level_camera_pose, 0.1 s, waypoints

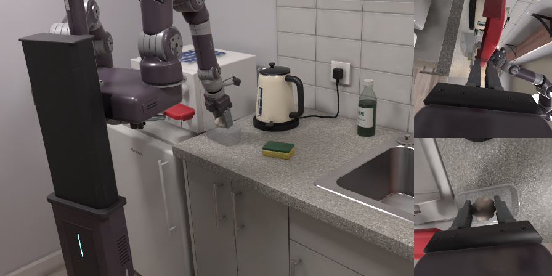R 13 622 1678, 17 93 33, 59 17 -79, 50. L -219 601 1740, 99 0 -13, 0 -100 -1, 15. Camera 696, -3 38 93, 100 8 0
R503656669517593533559517421050 L445650685599500487500400499015

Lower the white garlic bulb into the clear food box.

R504664670517593533559517421035 L445650685599500487500400499011
